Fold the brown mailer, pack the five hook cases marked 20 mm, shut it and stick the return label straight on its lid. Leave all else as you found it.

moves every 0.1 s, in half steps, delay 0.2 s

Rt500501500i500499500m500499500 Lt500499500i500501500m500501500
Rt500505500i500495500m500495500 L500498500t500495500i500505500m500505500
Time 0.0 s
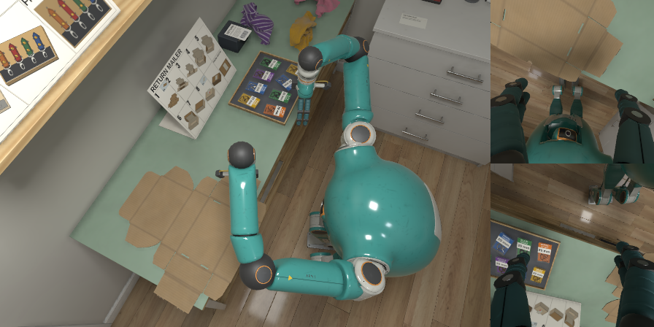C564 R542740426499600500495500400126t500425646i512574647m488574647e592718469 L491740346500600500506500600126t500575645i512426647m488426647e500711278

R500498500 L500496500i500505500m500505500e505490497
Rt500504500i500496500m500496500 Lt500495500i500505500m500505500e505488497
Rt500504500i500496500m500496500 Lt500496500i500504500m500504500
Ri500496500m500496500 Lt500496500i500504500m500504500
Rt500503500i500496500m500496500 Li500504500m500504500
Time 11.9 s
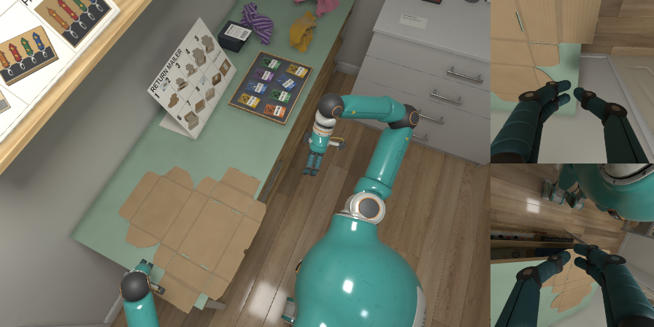C564 R541738359478583449495446416004t500489645i512510647m488510647e621724398 L405763282469593522453505412004t500511646i512490647m488490647e448732203

R458458487460496541500
R455450497462502544500
R454446509461506546500e512530501 L500500500
R455442523461512548500e512540503
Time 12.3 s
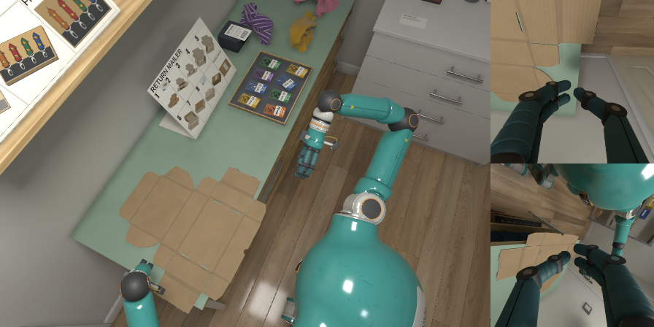C564 R532729354461555426519426435004t500489645i512510647m488510647e624729398 L405763282469593522453505412004t500511646i512490647m488490647e448732203

R452442541460518549500
R450446557461526548500
R449450576462532544500
R450460594463538540500
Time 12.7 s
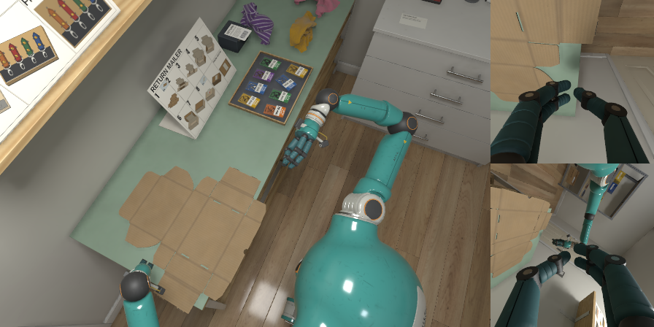C564 R521715360440514421541421455004t500489645i512510647m488510647e625737398 L405763282469593522453505412004t500511646i512490647m488490647e448732203

R453476610464544534500
R452494620464550528500
R450510627462554519500
R449528623461552506500
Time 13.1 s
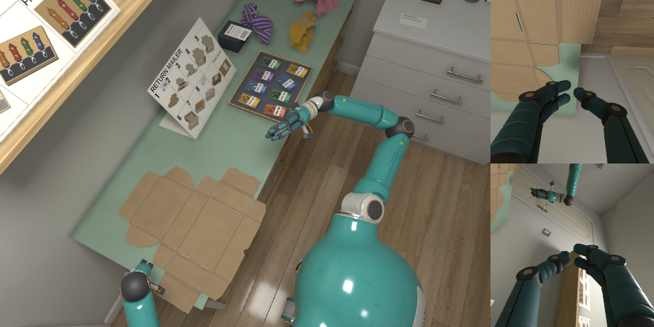C564 R509707382421475444551423462004t500489645i512510647m488510647e625747399 L405763282469593522453505412004t500511646i512490647m488490647e448732203

R452538605461548498500
R454538579463540492500
R456532550461530490500
R457522528462522488500
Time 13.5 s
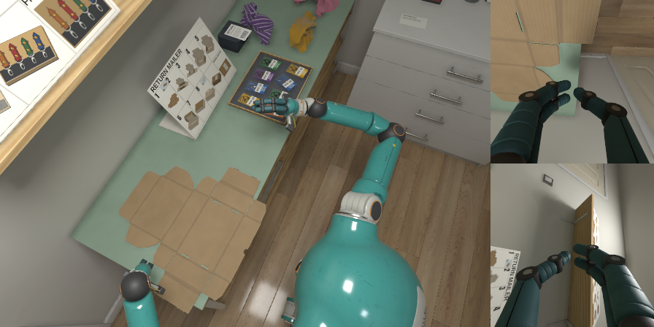C564 R498712408409461486541415468004t500489645i512510647m488510647e621759401 L405763282469593522453505412004t500511646i512490647m488490647e448732203

R460514510462518488500
R461510498464514488500
R461510490468512487500e444532516
R459516483473510485500e438528517
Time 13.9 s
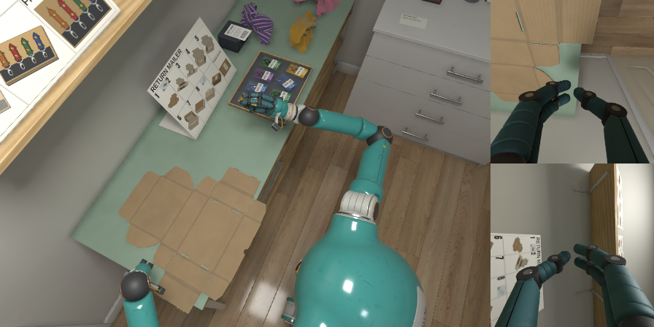C564 R489717415406469511530405488004t500489645i512510647m488510647e612766404 L405763282469593522453505412004t500511646i512490647m488490647e448732203

R454522480482506481500e438516517
R448528476492502477500e440504515
R445532473498498475500e438496515
R442536470505494472500e441490513
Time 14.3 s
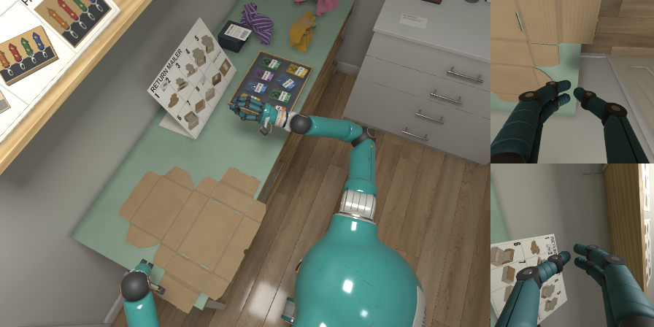C564 R480721412404483521518402503004t500489645i512510647m488510647e598770408 L405763282469593522453505412004t500511646i512490647m488490647e448732203

R441538466512492470500e439484513
R444536462519488468500e441478511
R448538462521486466500e444474510
R452534463523486469500e447470507
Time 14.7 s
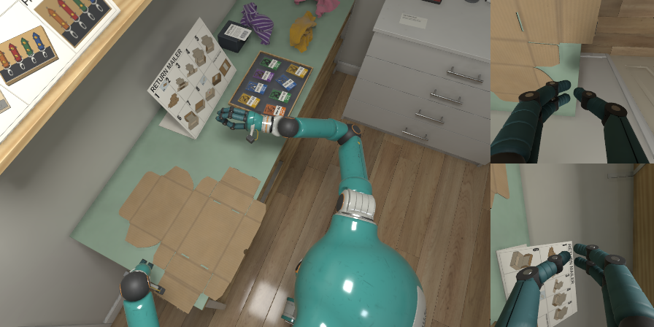C564 R467729405402503517497400498004t500489645i512510647m488510647e584768411 L405763282469593522453505412004t500511646i512490647m488490647e448732203

R458536464523484469500e449470505
R464536464523484467500e453468504
R469538467523484467500e454468502
R475536471525482467500
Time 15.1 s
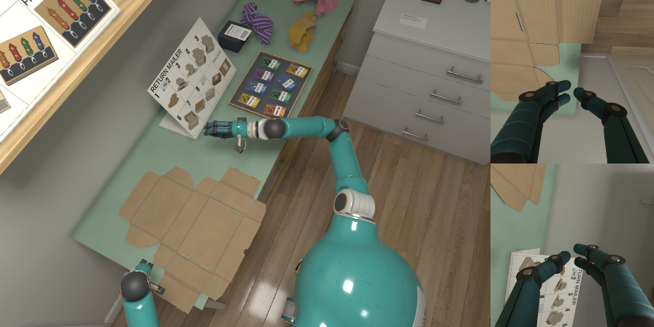C564 R458736398403522510477405482004t500489645i512510647m488510647e576763412 L405763282469593522453505412004t500511646i512490647m488490647e448732203

R480542474525482467500
R486538476525482467500e463468499
R491538479526482465500e464464497
R496536482525482467500e466468495
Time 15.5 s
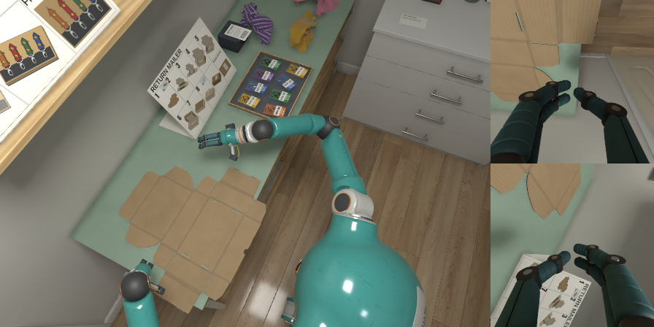C564 R452747391412547505456421459004t500489645i512510647m488510647e564754412 L405763282469593522453505412004t500511646i512490647m488490647e448732203

R500534484523482467500e465468493
R504532486521482466500e469472494
R507524489520482470500e471468492
R510524492520482472500e473470491
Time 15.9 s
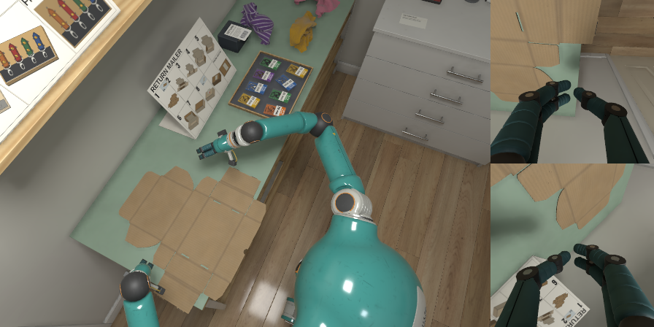C564 R452755388424565504446440441004t500489645i512510647m488510647e558749411 L405763282469593522453505412004t500511646i512490647m488490647e448732203

R512516495519484474500e477470492 Le500504500
R513516497519484474500e479470492
R515512500517484475500e483478493
R513504499514486479500
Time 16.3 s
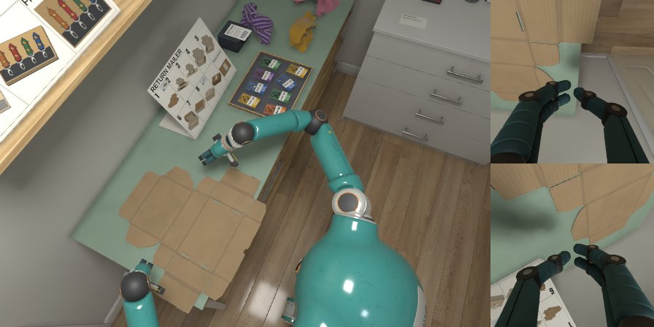C564 R454761386441580507444465425004t500489645i512510647m488510647e551741409 L405763282470593522453505412004t500511646i512490647m488490647e448733203

R515506500511488480500e487476495
R514504502511490482500e491474496
R512500503510490484500e491478494 Le500500500
R510500501508490486500e491482494
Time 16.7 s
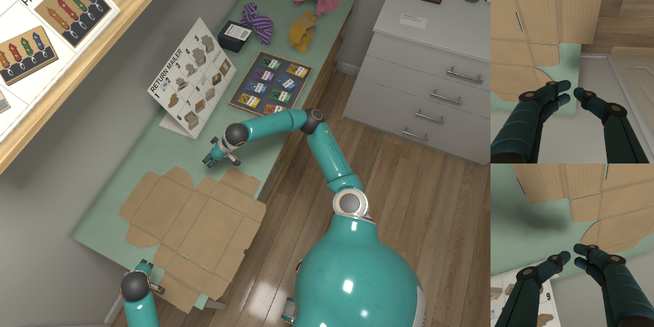C564 R458762386454588510447482417004t500489645i512510647m488510647e549736407 L405763282469593522453505412004t500511646i512490647m488490647e448733203

R510500501507494489500e495488497
R510500503504496491500e495490497 Le502496499
R506500502504496493500e499490498
R506500502503496495500
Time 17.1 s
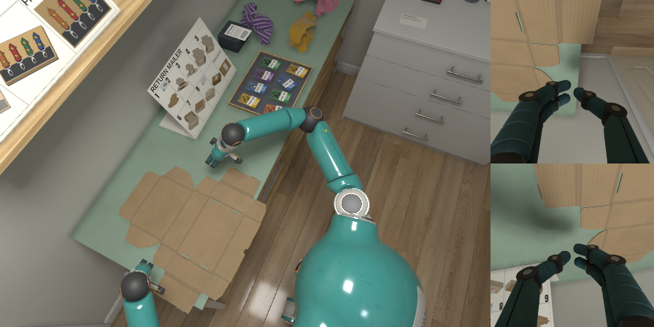C564 R460762387462591513451491413004t500489645i512510647m488510647e547733406 L405763282469593522453505412004t500511646i512490647m488490647e448732203

hold
hold
hold
hold
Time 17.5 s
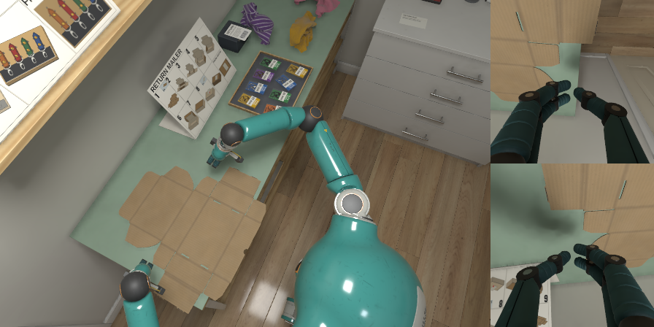C564 R461762387464592513453495412004t500489645i512510647m488510647e547732406 L405763282469593522453505412004t500511646i512490647m488490647e448732202

R499544504t500504500i500495500m500495500 L500544500t500495500i500506500m500506500
R500586508 L500588500
R499596510501500498500t500504500i500495500m500495500 L498602499t500497499i500503499m500503499
R498586508t500502499i500497499m500497499 L498590501502500501500t500490495i500508496m500508496
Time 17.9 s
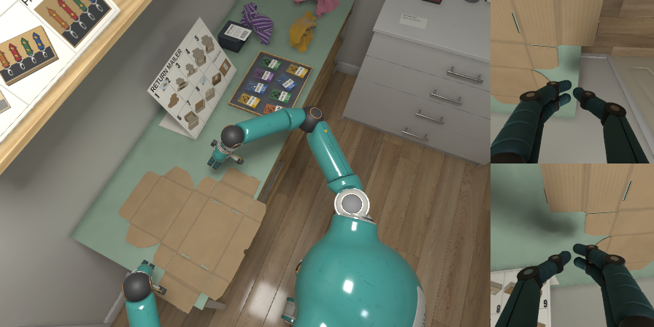C564 R461772388465593514453495412000t500492645i512507647m488507647e548736407 L405772282469593522453505412000t500507646i512493647m488493647e448736201

R499572502t500509496i500492497m500492497 L500576500t500483491i500514493m500514493
R502556501t500517491i500487493m500487493 L502560501t500478487i500517491m500517491
R500538500t500521488i500483491m500483491e504506501 L500540500t500480488i500516492m500516492
R502526499e502500501 L502526499t500482489
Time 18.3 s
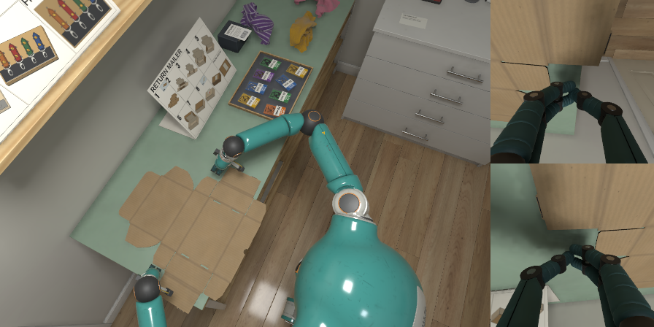C564 R461786389465593514453495412000t500495644i512503646m488503646e549742408 L405788282469593522453505412000t500503644i512497645m488497645e448742199

R509514496498502499500t500517490e506500502 L510514492
R519514492i500487493e515506506 L522514485i500514493
R528512487501498498500i500487494 L539514479499498498500
R540512482 L553514471499496498500
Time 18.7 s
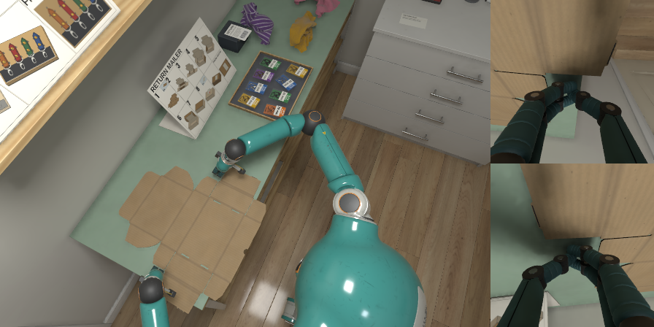C564 R462789388465593514452494412000t500498643i512501644m488501645e550742408 L406791282469592523453506412000t500501643i512499644m488498645e449743198

R547510477499496498500 L563514467499496498500
R552512474499496498500 L564514467497496497500i500513494
R547512477499496498500 L557514472497496497500
R538512483499496498500 L543514476
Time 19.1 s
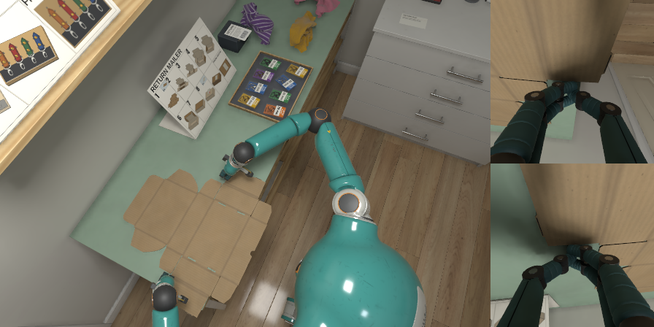C564 R471789383464592513455495411000t500498643i512500644m488501645e558741410 L419791275468592522455506411000t500501643i512500644m488498645e453741189

R521512491 L524514486499498498500
R509512496 L510514492
hold
hold
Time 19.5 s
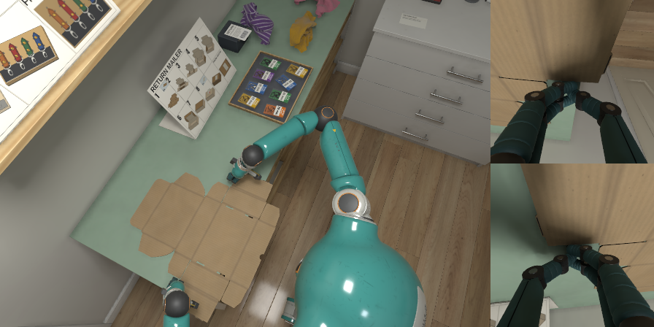C564 R476789381463592512456494410000t500498643i512500644m488501645e561740411 L424791272467592522457506410000t500501643i512499644m488498645e455740185

R504506499 L503510497
R504496499501500498500e500500500 L503498497e502498501
R502478499e501492498 L503480497498500499500e502492501
R498458499e501478496 L500460500e504478501
R500446500501500502500e502466494 L500446500e506466502
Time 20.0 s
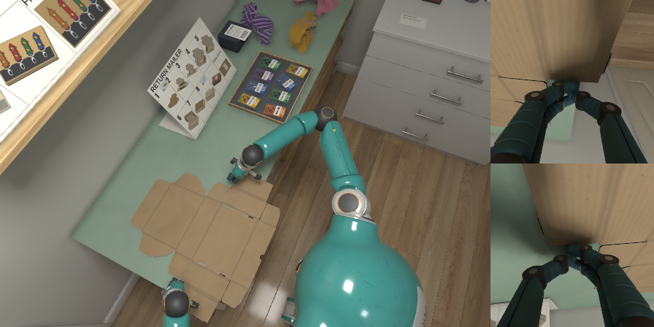C564 R476788381464593512456495410000t500498643i512501645m488501645e561739411 L425790272468592521456506410000t500501643i512499645m488498645e455739185

R500436500e502462494 L500436500501500502500e508460502
R500436500e502462492 L500436500e508460502
R500444500e502460492 L501444498e508460502
R500454500500500500500e504464493 L500454500e508464502
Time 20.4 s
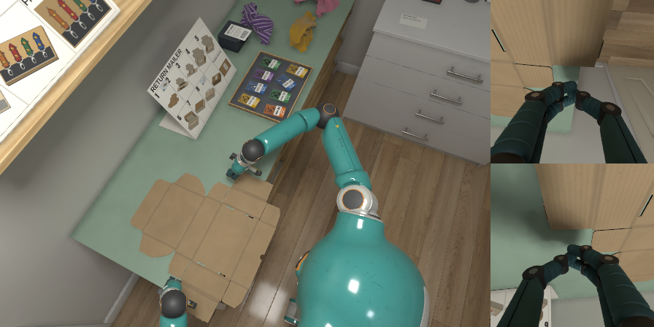C564 R476775381463592513456495410000t500498643i512501645m488501645e561731409 L425777272467592522456506410000t500501643i512499645m488498645e456731186

R501464498e504468491 L500464500e510468503
R500460500e507464489 L500460500499500502500e512464503
R500456500501500502500e507462487 L500456500e514462504
R500462500e508466486 L500462500e515466504
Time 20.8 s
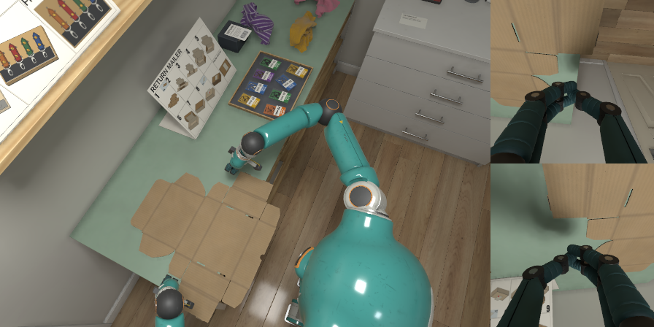C564 R476765381463592513456495410000t500498643i512501645m488501645e562723407 L425767272467592522456506410000t500501643i512499645m488498645e458723186

R501464498500500500500e508466484 L500464500e517466505
R500470500499500498500e508470479 L501470498e521470506
R500486500e509480475 L501486498499500498500e523480508
R500502500499500498500e506494479 L500500500499500496500e518494509
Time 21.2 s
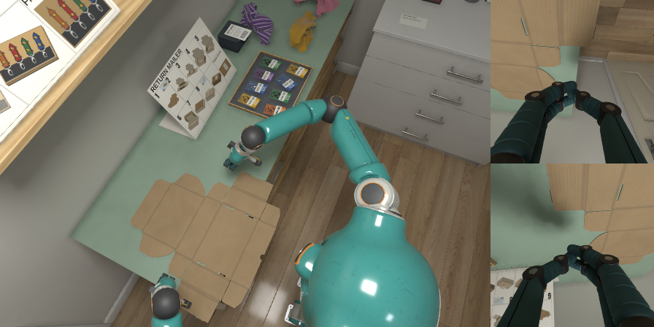C564 R476756381462592513456495410000t500498643i512501645m488501645e564717405 L424758272466591522456505410000t500501643i512499645m488498645e461717187

R500516500499500496500e499508489 L500514500499500496500e508508508
L500516500
hold
hold
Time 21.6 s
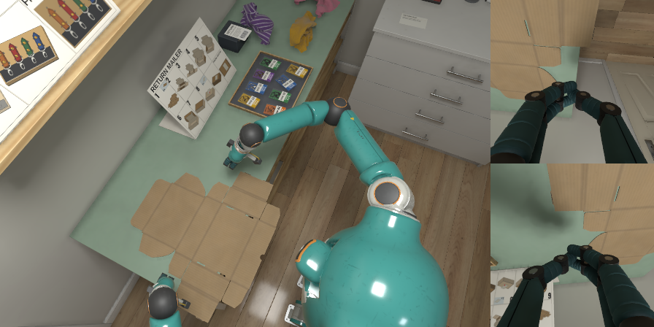C564 R476757381465593512456495410000t500498643i512501645m488501645e564716401 L425759272469593521457506410000t500501643i512499645m488498645e465716188

hold
R512516462t500514491i500489493m500488493 L481538503513500497500t500485491i500512494m500512494
R524536426498500499500t500502497i500500498m500499498 L457580507527500493500t500496497i500501498m500502498
R530544411t500487502i500513501m500513501 L448596507534498490500t500511501i500489501m500489501
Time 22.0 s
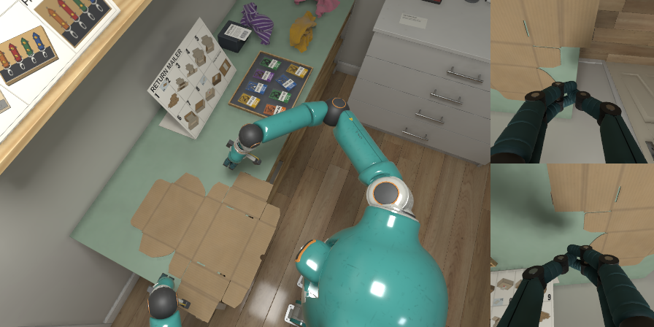C564 R476757380465593512456495410000t500498643i512501645m488501645e564716401 L424759272468592523456507410000t500501643i512499645m488498645e465718187

R530538411498500499500t500491503i500508502m500508502 L447586511536498491500t500508502i500493501m500493501
R532540411t500485503i500515502m500514502 L453566514537500491500t500515503i500486502m500487502
R532542411498500499500t500482501i500518501m500518501 L454544517537498491500t500519502i500482501m500482501
R531542413498500499500t500482500i500518500m500518500 L456520517537496491500t500518500i500483500m500483500
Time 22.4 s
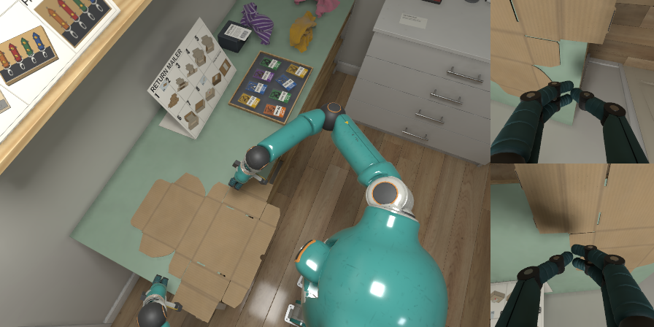C564 R482766361465593511456494410004t500489645i512510646m488510646e561723399 L414779275476587544459532415001t500509644i512491646m488491646e468731186

R531542413t500498500i500502500m500502500 L459508520537494491500t500501500i500498500m500498500
R533540414499500498500t500496500i500504500m500504500 L463500523537494491500t500503500i500496500m500496500
R536540412t500490500i500511500m500511500 L466500528536494489500t500511500i500489500m500489500
R536538410t500488500 L467498531536494489500t500514500i500486500m500486500
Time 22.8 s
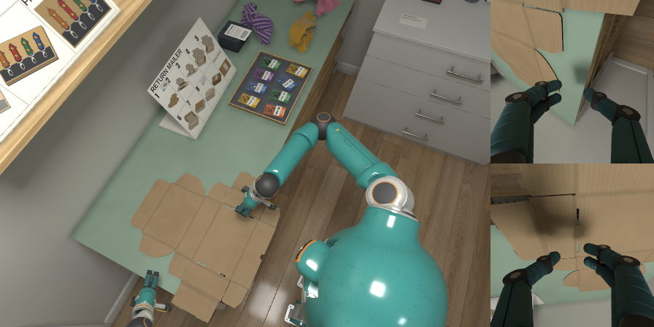C564 R489776341465593510456494410032t500475645i512523646m488524647e553732393 L405783280481573566465557426029t500523646i512478646m488477647e470740189

R536536412 L468496535536494489500t500502500i500498500m500499500
R528536431501500498500 L469494537536494491500t500504500i500495500m500496500
R521538452 L473492540536494491500t500510500i500490500m500490500
R510540476 L476490543536494489500
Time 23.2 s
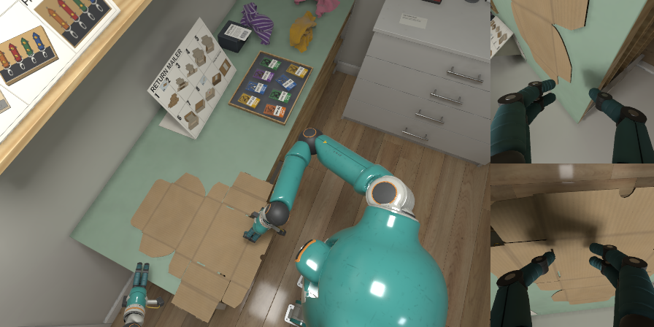C564 R497785322466594510456494410054t500464645i512535646m488535647e545741383 L398782288484554582474578443047t500533646i512468647m488469647e470747200

R502536492500500500500 L482486543534496490500
R500522500 L490490529520496495500
L498496516
L515498537
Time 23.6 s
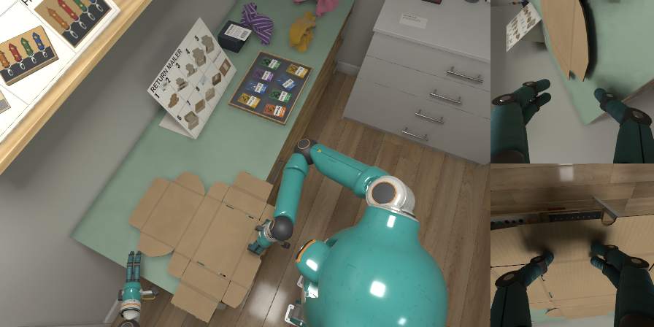C564 R498792318467594511456494410056t500463645i512536646m488536647e544746380 L394779297484533593482592464068t500543646i512458647m488458647e470751211

L531500570
L535500573e503508519
Rt500499500 L526496552e501502511
L516484527e498498499
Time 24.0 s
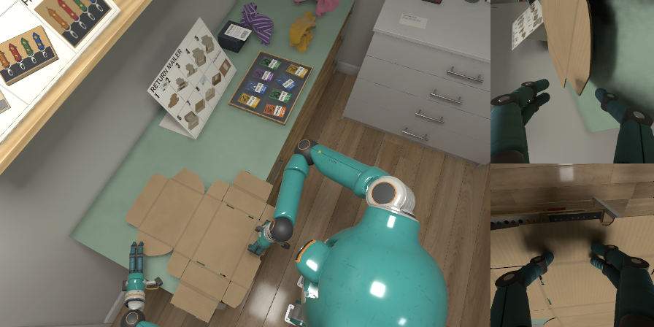C564 R499793318467594511456494410055t500463645i512536646m488536647e545746380 L398779307483533593483592465069t500544646i512458646m488458647e471753214

R499496502501500502500 L510478509502502499500e496496491
R495472513503500513500 L504480499
R488448528504500524500
R480450544508500531500
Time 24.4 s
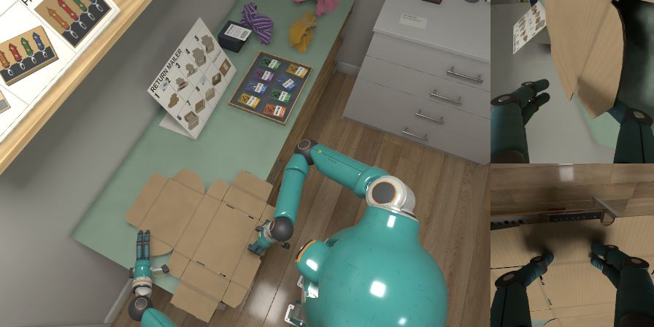C564 R498792318465593511456494410056t500463645i512536646m488536647e545745381 L401776312484532593483592465069t500544646i512458646m488458647e471752213

R468468558510498534500
R458482565510498534500
R451492570512498534500t500501500 Lt500500499
R443504568512498532500
